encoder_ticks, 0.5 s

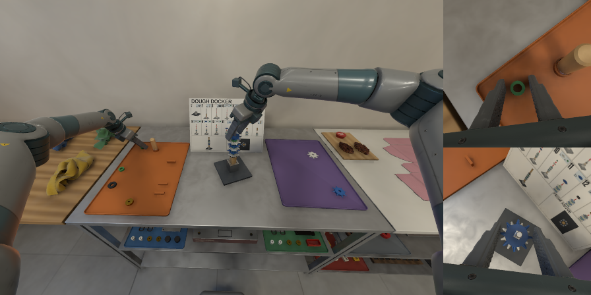R joints 105 30 -96 103 -90 67 31, 662 -37 229, 31 29 -91, 70 -72 0, 57. L joints 91 42 -120 45 -51 50 -40, 828 492 20, 37 -21 -91, -49 -87 0, 42. Torso joints 703. Base. Head 1 40. Camera 142 3 588, 77 2 -64, 2 -100 0
3246,2388,953,3221,1027,2805,2400,57,3085,2527,680,2555,1472,2613,1595,42,703,0,0,2048,2064,2499

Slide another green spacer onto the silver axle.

3241,2388,951,3222,1022,2802,2400,74,3082,2524,682,2548,1474,2616,1591,21,703,0,0,2048,2066,2500
